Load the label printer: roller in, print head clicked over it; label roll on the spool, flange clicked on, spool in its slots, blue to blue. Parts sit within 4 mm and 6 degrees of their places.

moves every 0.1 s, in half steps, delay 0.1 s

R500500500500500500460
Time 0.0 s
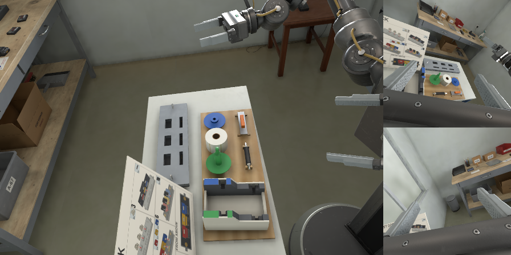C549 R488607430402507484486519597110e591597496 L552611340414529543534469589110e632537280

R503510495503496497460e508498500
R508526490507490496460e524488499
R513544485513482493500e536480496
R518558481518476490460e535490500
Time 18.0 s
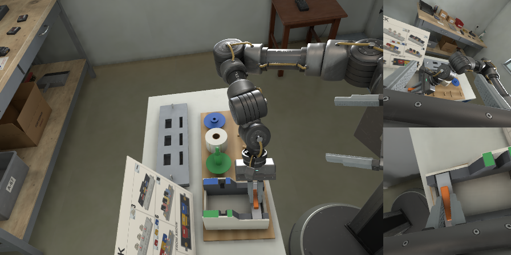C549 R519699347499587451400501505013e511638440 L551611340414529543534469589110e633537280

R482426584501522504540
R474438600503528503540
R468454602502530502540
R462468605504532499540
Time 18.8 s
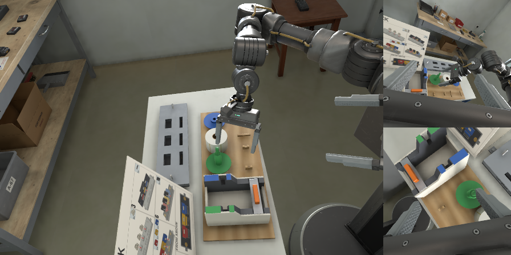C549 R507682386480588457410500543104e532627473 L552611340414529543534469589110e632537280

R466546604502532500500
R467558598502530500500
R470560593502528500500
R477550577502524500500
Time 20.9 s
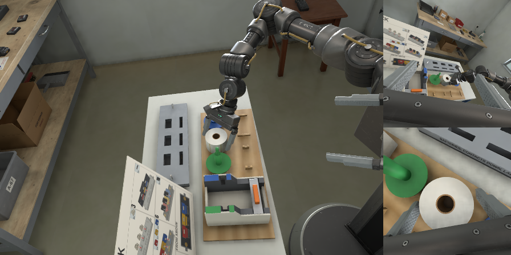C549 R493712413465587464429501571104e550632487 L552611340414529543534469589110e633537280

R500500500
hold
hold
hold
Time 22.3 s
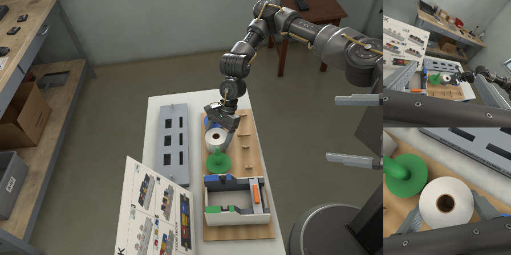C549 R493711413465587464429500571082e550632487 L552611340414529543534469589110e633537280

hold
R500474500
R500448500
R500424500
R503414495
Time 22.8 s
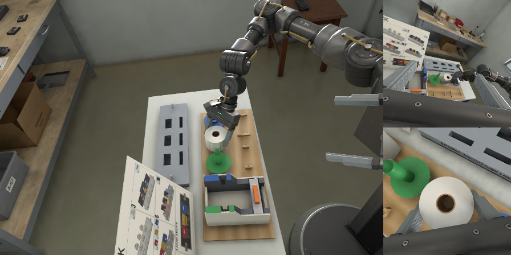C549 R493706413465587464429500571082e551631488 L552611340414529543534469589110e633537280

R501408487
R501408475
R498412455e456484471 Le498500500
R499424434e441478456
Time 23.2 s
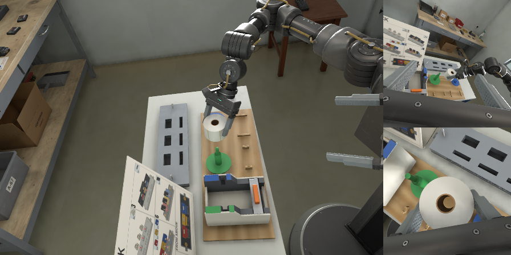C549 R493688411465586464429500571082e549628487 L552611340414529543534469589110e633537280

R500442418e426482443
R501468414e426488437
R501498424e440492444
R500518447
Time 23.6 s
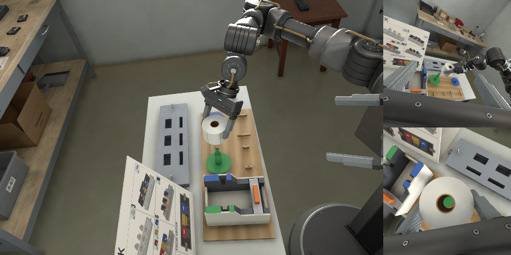C549 R493676396465587465429500571082e535625476 L552611340414529543534469589110e632536280

R502516473
R502506491 L502498502
hold
hold
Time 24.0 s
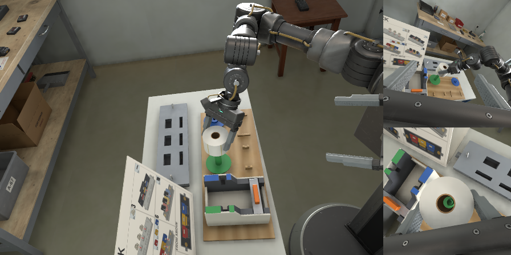C549 R493679388465587464429500571082e530625471 L552611340414529543534469589110e632537280

hold
R500520500
R502542502
R502552502
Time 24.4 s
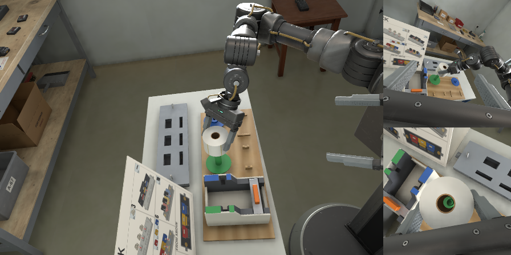C549 R493680388465587464429500571082e530626471 L552611340414529543534469589110e632537280

R500548502
R500542500
R502540500
R502548500
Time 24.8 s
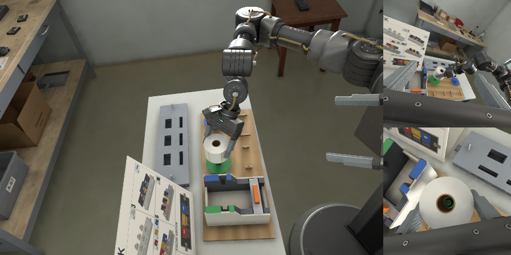C549 R493691388465587464429500571082e531630472 L552611340414529543534469589110e632537280

R500556500
R500550500
R502534502500500500514
R502516502
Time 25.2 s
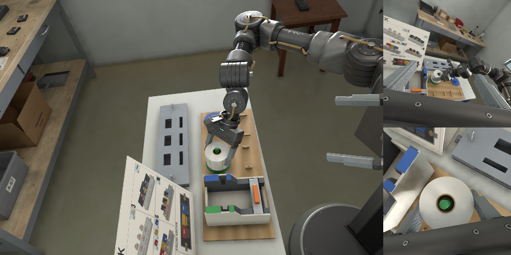C549 R493702388465587464429500571082e531635472 L552611340414529543534469589110e632537280

hold
hold
hold
hold
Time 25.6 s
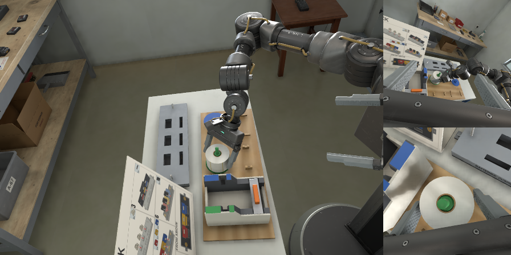C549 R493704389465587465429500571096e532635472 L552611340414529543534469589110e632537280

hold
hold
R510478508
R519454518
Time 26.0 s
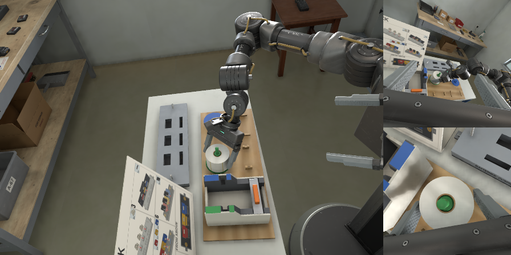C549 R493704389465587464429500571096e532635472 L552611340414529543534469589110e632537280

R524440534500502500500
R526440550500506500460
R520460571502514498460
R510490590502522498460
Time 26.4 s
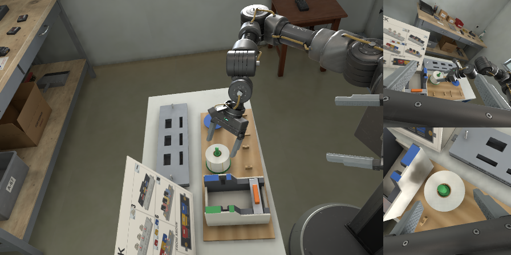C549 R497693395464586465430500572095e537631478 L552611340414529543534469589110e632537280

R498518601502528498468
R493534604502532498500
R489540605503532497500
R489540605503532497500
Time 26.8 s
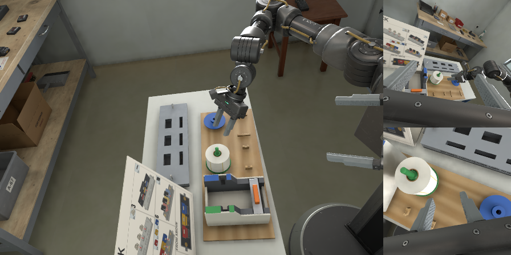C549 R498695415460587473445500584048e552629488 L552611340414529543534469589110e632537280

R491538603502530498500
R494536598502530498500e550496523
R495532585502526498500 Le500500502
R495522561502518500500
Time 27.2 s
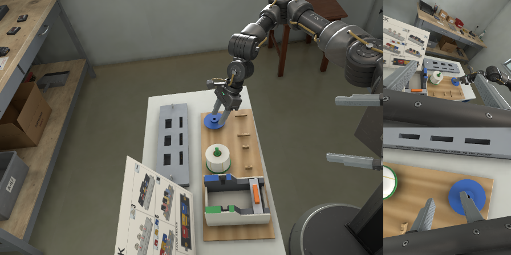C549 R496703437457589484465500594048e564627494 L552611340414529543534469589110e633537280

R497512533502510500500
hold
R500500500
hold
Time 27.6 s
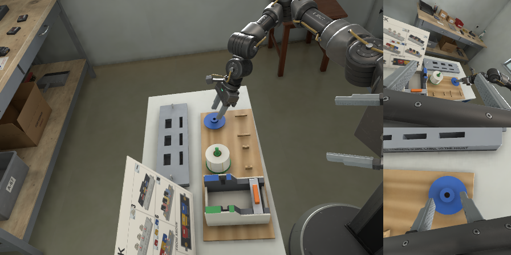C549 R495706446456589488474500596048e567626495 L552611340414529543534469589110e632537280

hold
R491518496
R484536493498502500500
R482542492
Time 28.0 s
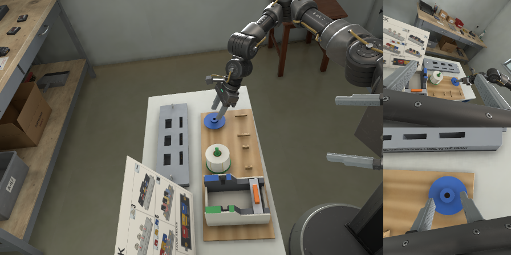C549 R495708445456589489474499596048e566626495 L552611340414529543534469589110e632537280

R485532495
R491518498
hold
hold
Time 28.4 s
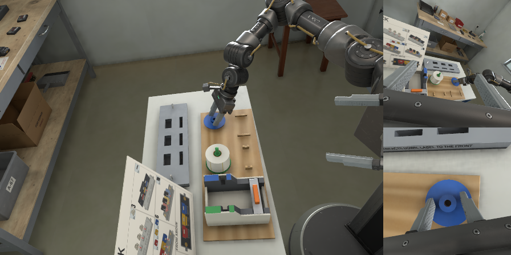C549 R491714444456589488474500597048e562628493 L552611340414529543534469589110e632537280

R500502500500500500460
R500502500500500498460
R500500500500500498460
R500500498500500500460
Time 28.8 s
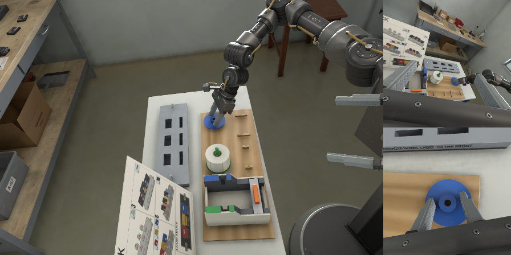C549 R492714444456589488475500597041e562628493 L552611340414529543534469589110e632537280

hold
R500502500
hold
hold
R500474498
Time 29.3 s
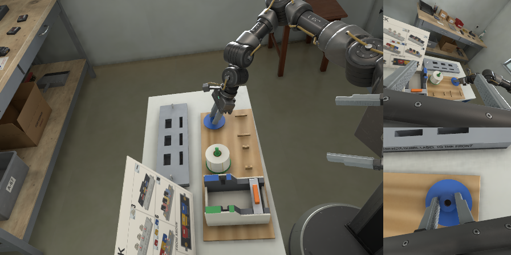C549 R492714444456589488474500597030e562628493 L552611340414529543534469589110e632537280

R501446494500498500500
R499422480500496500500
R501414461500492500500
R500416436500488500500
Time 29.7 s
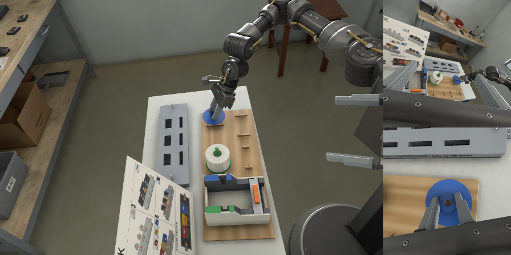C549 R492703441456589487473500596030e563627494 L552611340414529543534469589110e632537280

R500428418500486500500
R501442403500484500500
R501450395500482500500
R501462389502480500500e411498442 Le500500502
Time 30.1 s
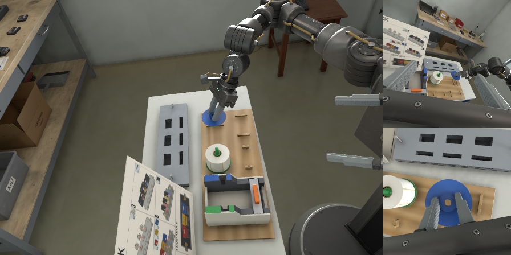C549 R492688424458589482463500593030e553628489 L552611340414529543534469589110e632537280

R501474387502480500500e411490434
R501484387500480500500e419484430
R503496388500480498500e427476431
R503502407500482498500e443468439
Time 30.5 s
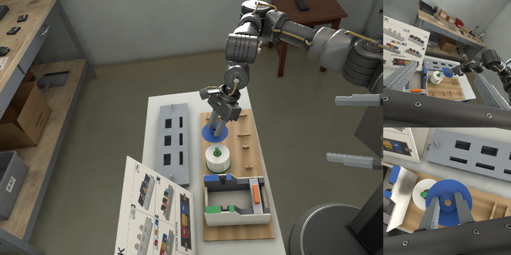C549 R492684401461589477450500586030e535626476 L552611340414529543534469589110e633536280

R503504432500486500500e461472454
R502502463e480484476
R501502487
hold
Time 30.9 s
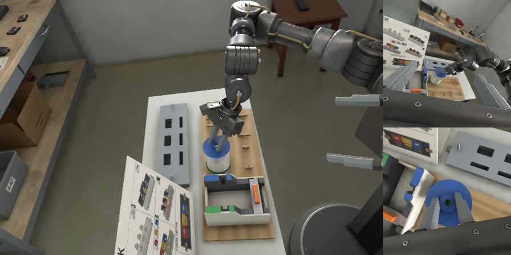C549 R492684388463589474443500582030e526621466 L552611340414529543534469589110e632536280

hold
hold
hold
hold
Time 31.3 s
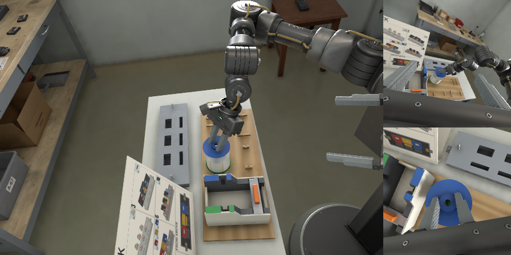C549 R492684388463589474443500582030e526621466 L552611340414529543534469589110e633536280

hold
R500502500
hold
R500500500
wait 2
R502504502
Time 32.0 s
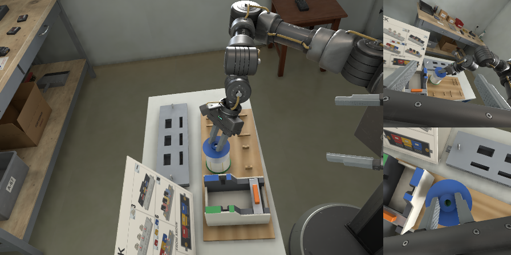C549 R492685388463589474443500582030e526621466 L552611340414529543534469589110e633536280

R502508502
R502510502
R500510500
R500512500
